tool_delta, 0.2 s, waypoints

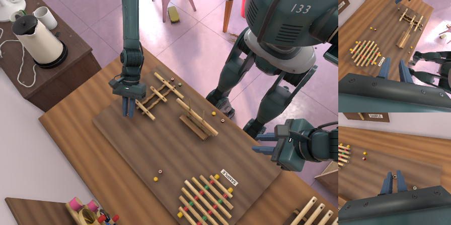R -234 767 349, -20 72 -66, -96 0 30, 13. L 178 605 173, -50 82 28, 49 0 87, 25. Base. Camera 1721, -9 91 41, 99 10 0

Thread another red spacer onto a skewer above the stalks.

R518380425500500499488 L500501500501501499500 B500500500
